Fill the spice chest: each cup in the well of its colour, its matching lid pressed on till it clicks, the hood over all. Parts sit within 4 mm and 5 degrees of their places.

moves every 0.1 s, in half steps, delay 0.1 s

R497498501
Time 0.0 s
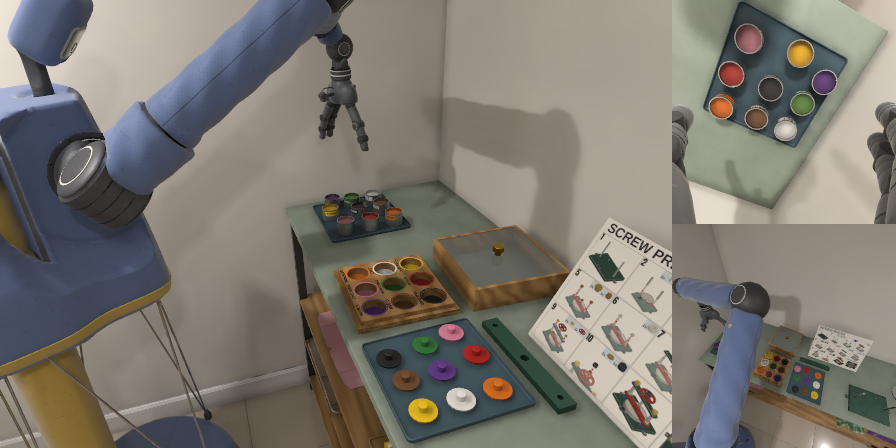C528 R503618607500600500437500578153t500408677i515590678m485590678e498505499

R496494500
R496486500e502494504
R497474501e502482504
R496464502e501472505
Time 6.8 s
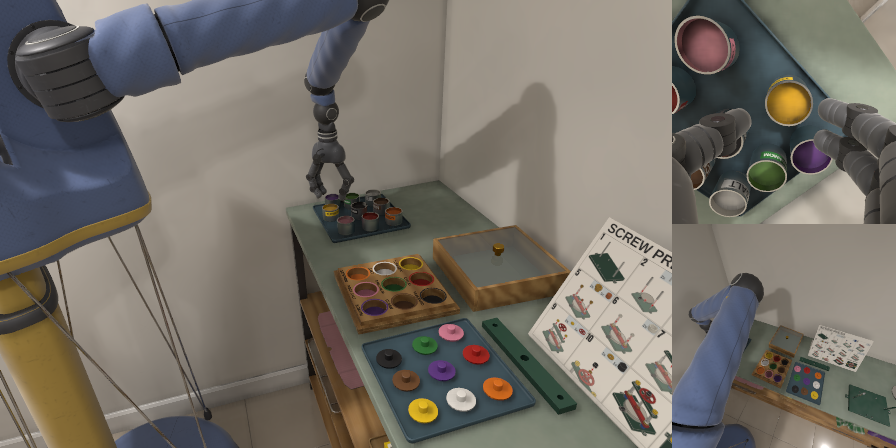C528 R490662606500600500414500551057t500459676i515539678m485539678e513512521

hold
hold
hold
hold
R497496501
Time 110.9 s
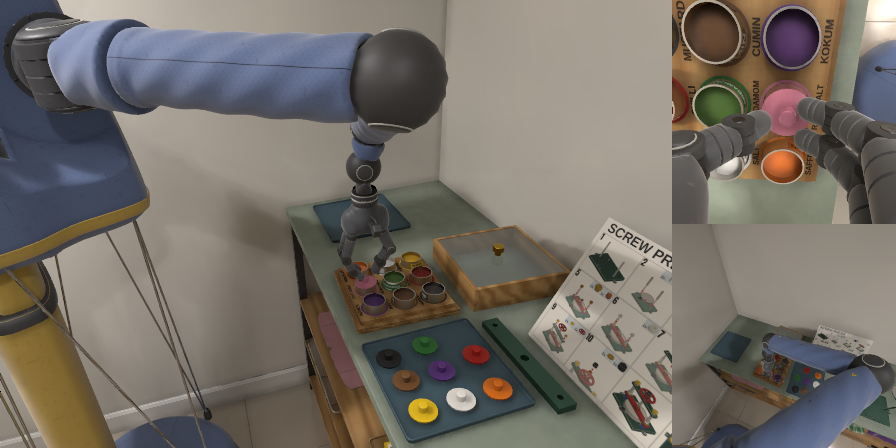C528 R514661494500600500403500477020t500478676i515520678m485520678e516530395

R546486418e456498422
R553504408e453502424
R556510408e452506429
R556512408e453508434
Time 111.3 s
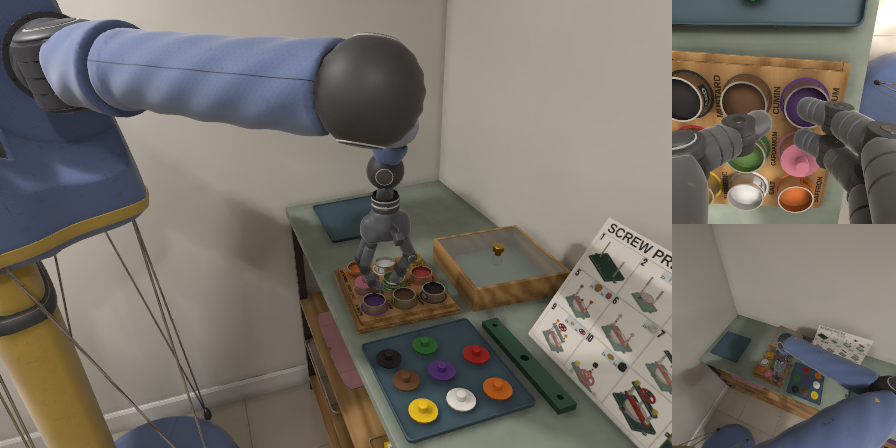C528 R526660475499600500403499477020t500478676i515520678m485520678e506531378

R555514407
R550520411
R544526419
R536528437
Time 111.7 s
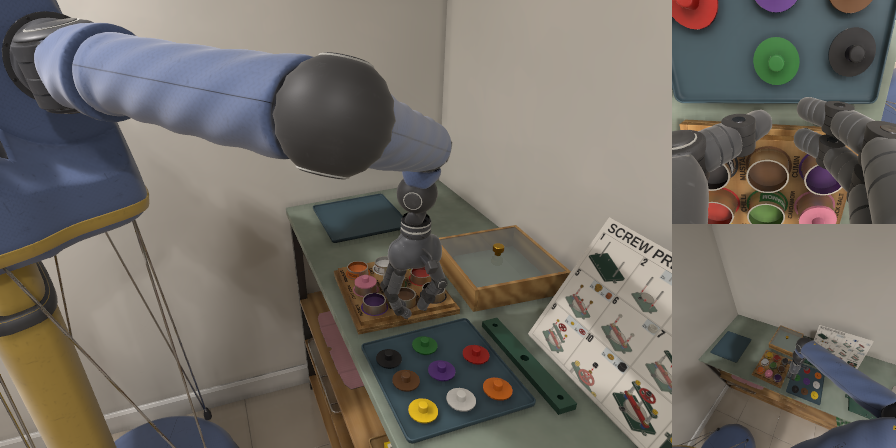C528 R538665455499600500403499477020t500478676i515520678m485520678e497533367

R521526461
R509518482
R501506494
hold
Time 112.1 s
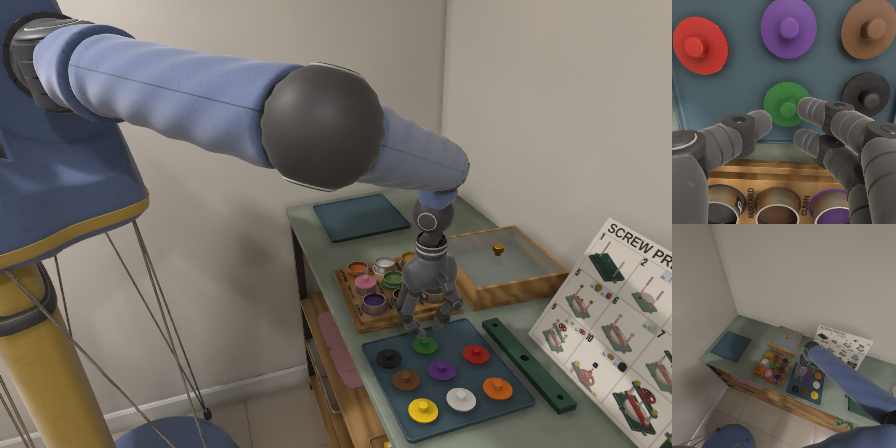C528 R542670450499600500403499477020t500478676i515520678m485520678e496534366

hold
hold
hold
R497506501
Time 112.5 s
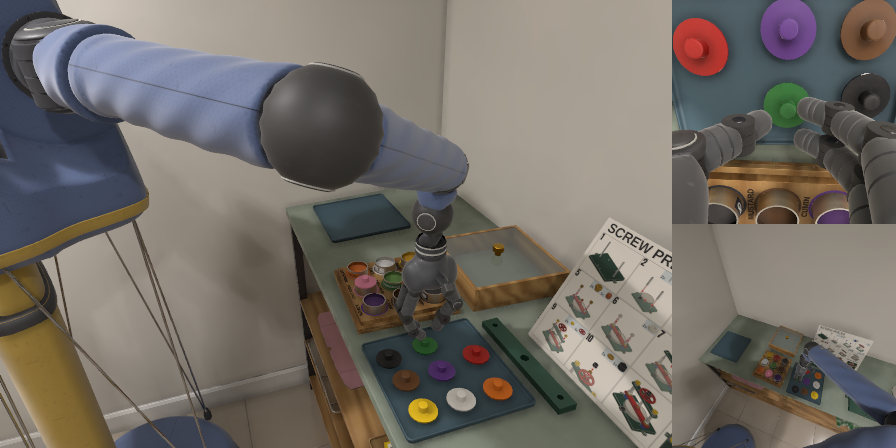C528 R542670450500600500403500477020t500478676i515520678m485520678e496534365

R495516501
R495524501
R497528501
R497524501
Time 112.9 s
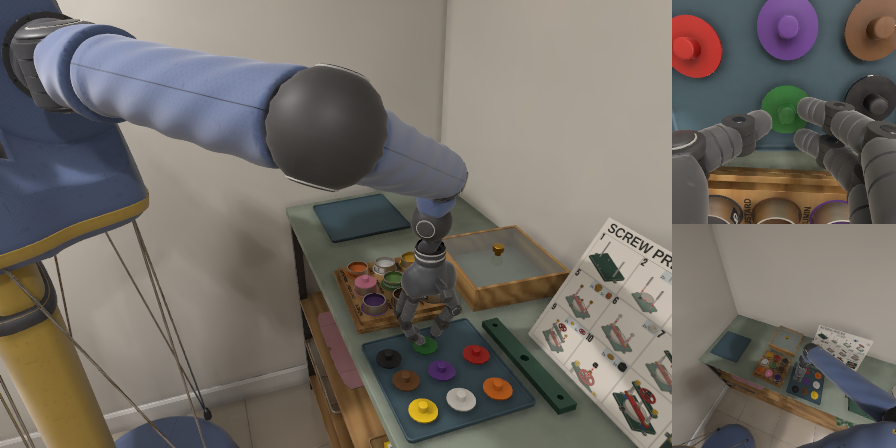C528 R541676450500600500403500477020t500478676i515520678m485520678e497535367

R496516500
hold
hold
hold
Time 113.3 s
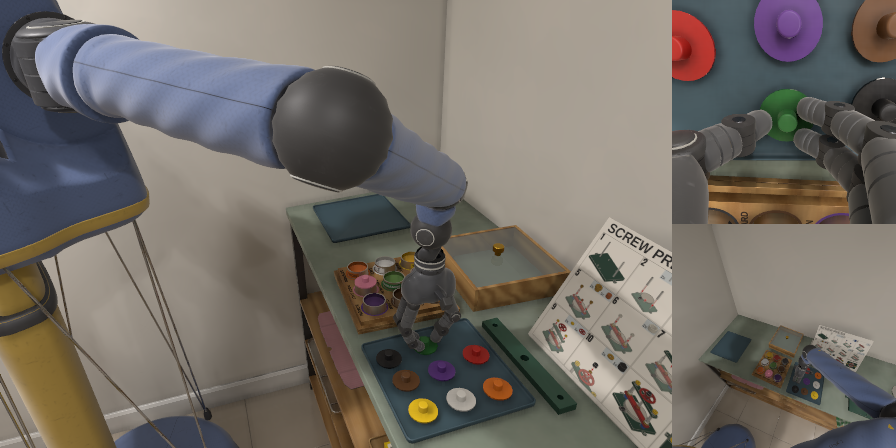C528 R541678450500600500403500477020t500478676i515520678m485520678e498535368

R497498501
Rt500503501i500496501m500495500
Rt500504501i500496501m500494500
Rt500504500i500495500m500494500
Rt500506500i500493500m500494500
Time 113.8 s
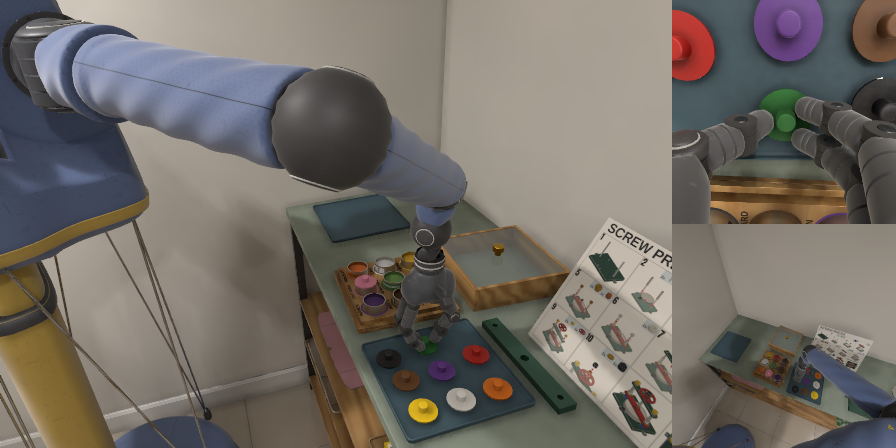C528 R541678450500600500403500477014t500481677i515518679m485516678e498535368

Rt500506500m500494500
Rt500501500i500494500m500494500
Rt500502499i500497499m500498499
Rt500505497i500495497m500498498
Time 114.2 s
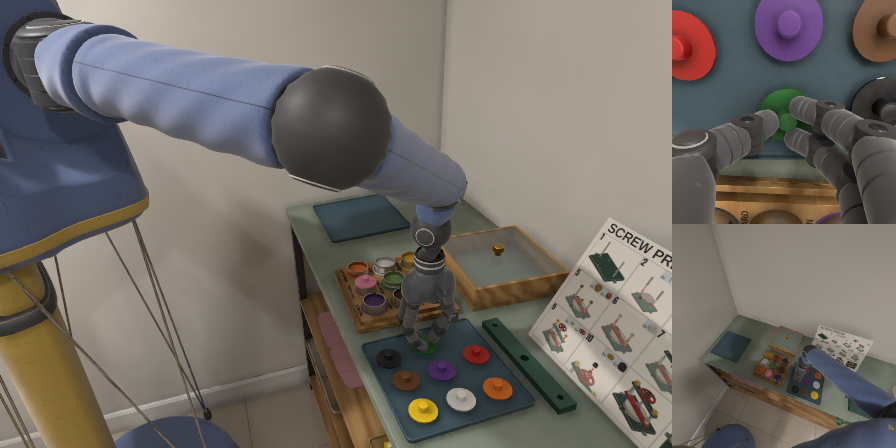C528 R541678450500600500403500477007t500483677i515513679m485511679e498535368

Rt500509496i500494497m500497498
Rt500510496i500493497m500495498
R497494501
R497480501t500508497
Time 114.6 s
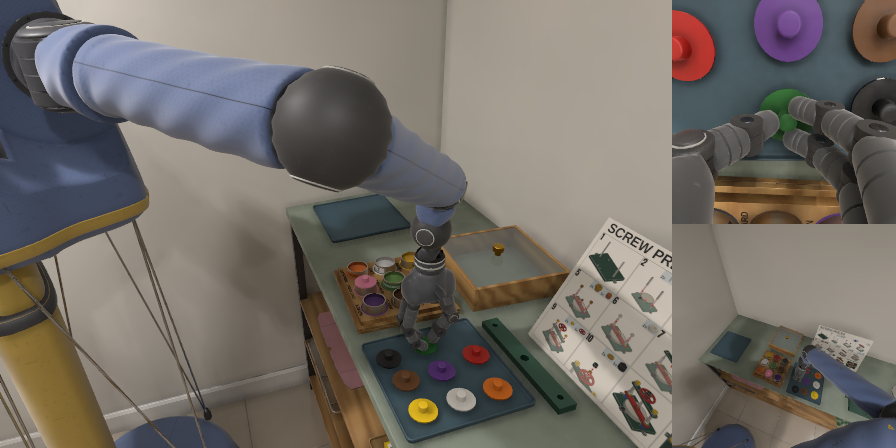C528 R541678450500600500403500477004t500485676i515513678m485510678e498535368

R496462502t500505498i500494498m500498499
R495440516e497486493
R490422536
R485424566t500506498
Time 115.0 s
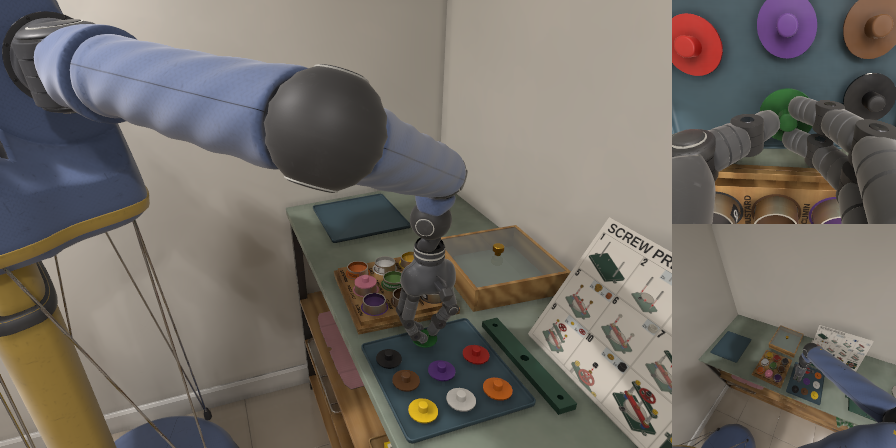C528 R541669452500600500403500477005t500485676i515513678m485510678e496533366

R479442588t500507498i500493498m500497499
R479458604t500508497i500492497
R477472610t500507497i500493497
R476482612t500505498i500494497m500498499
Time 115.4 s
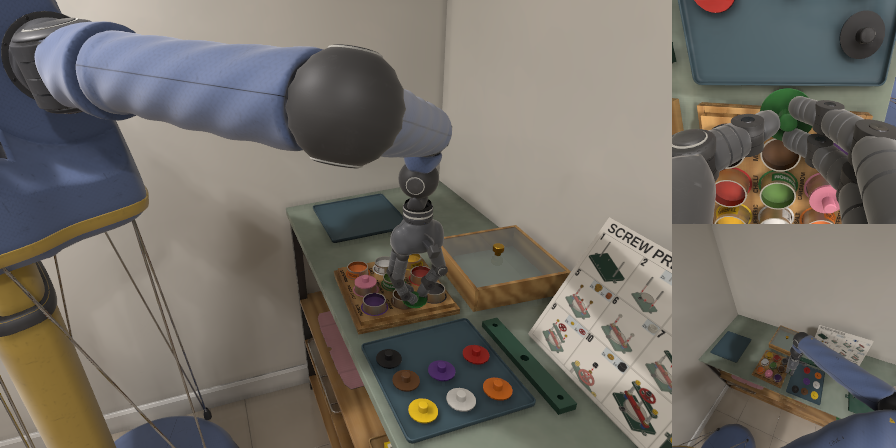C528 R537657472500600500403500477004t500485676i515513679m485510678e506530379

R474488608i500494498
R476498600
R478508590
R485516563
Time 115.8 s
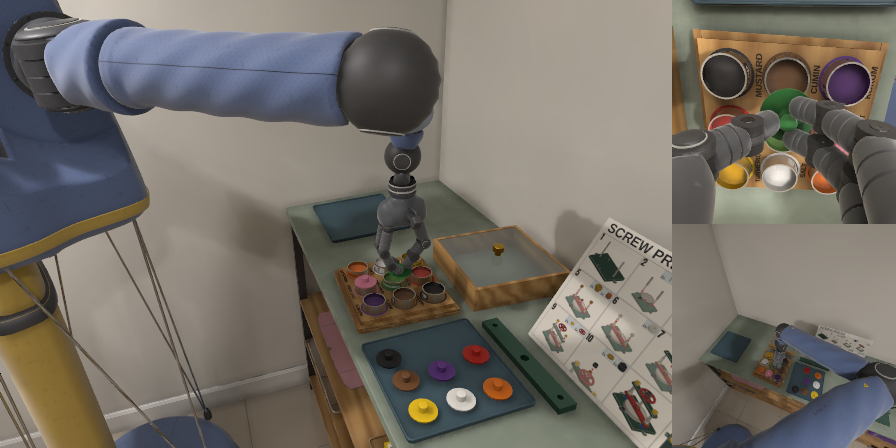C528 R532657494500600500403500477005t500485676i515514679m485510678e517530398

R490518536
R493510515t500506498i500493497
Rt500505498
Re504476509
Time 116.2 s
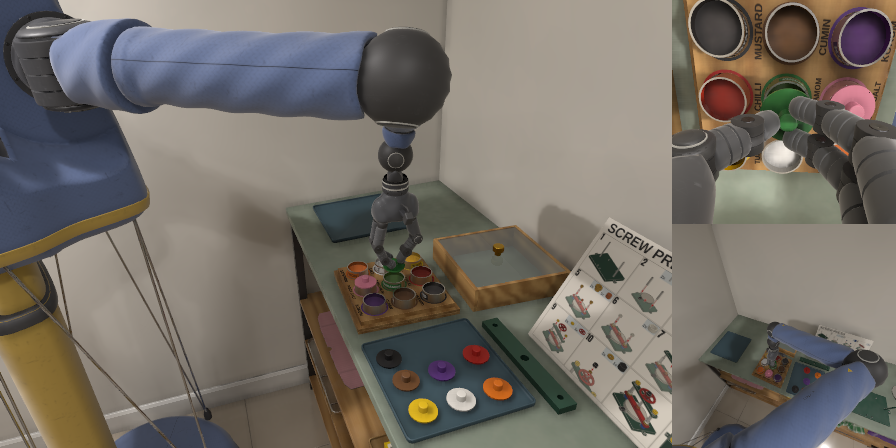C528 R530660502500600500403500477005t500485676i515513678m485510678e519532403

Ri500494498
Re504482509
hold
hold
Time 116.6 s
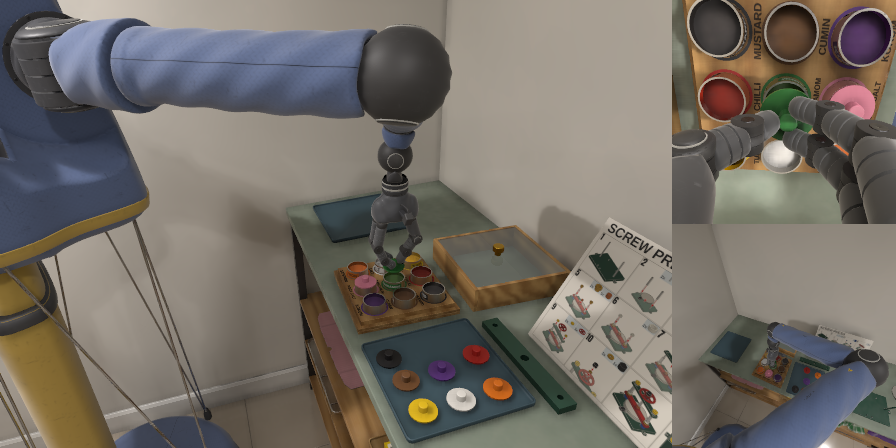C528 R530660502500600500403500477005t500485676i515513678m485510678e519531404

R498508499
R498520499e507492511
R499526502
R498526503
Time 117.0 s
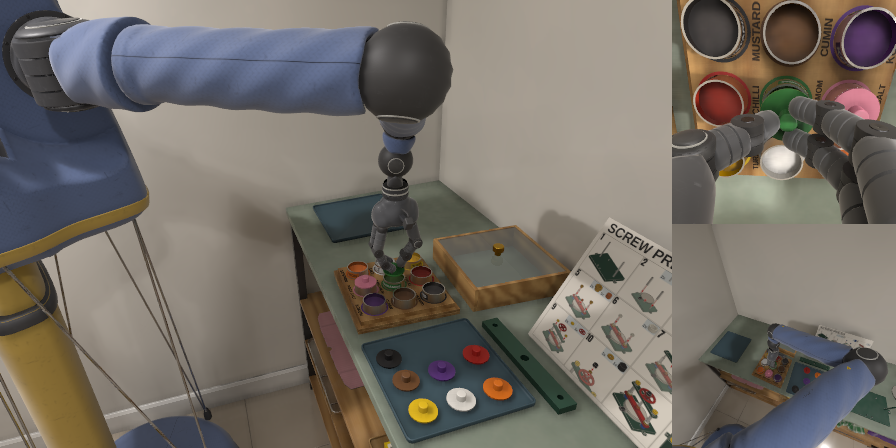C528 R531664502500600500403500477005t500485676i515513678m485510678e520530406

R496524500
R498514499
R498508499
R497510501
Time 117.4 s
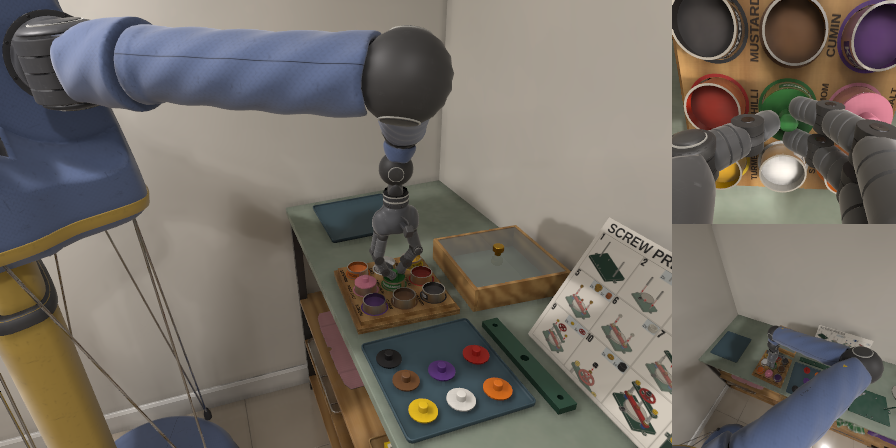C528 R530668502500600500403500477005t500485676i515514678m485510678e521532407

R497516501t500506497i500493497
R497518501t500507497m500497499
R498518499m500495498
R498516499
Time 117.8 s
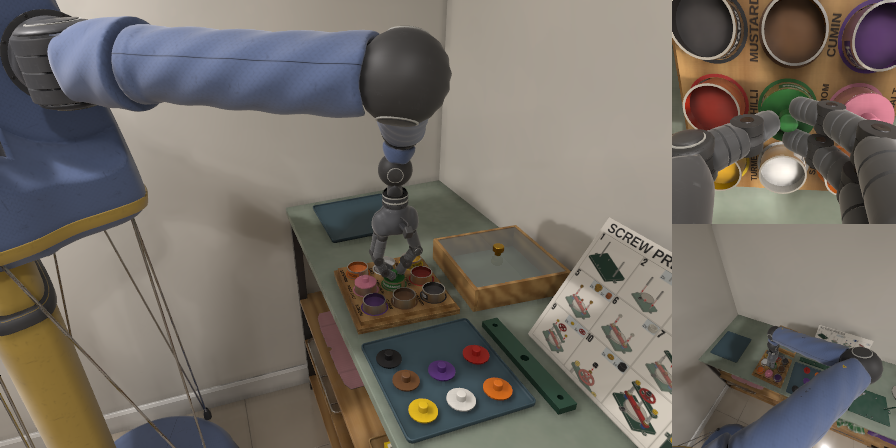C528 R530668502500600500403500477004t500485675i515514677m485510677e521532407

R497506498t500507498
R497498498
R497496501
hold
R496498500
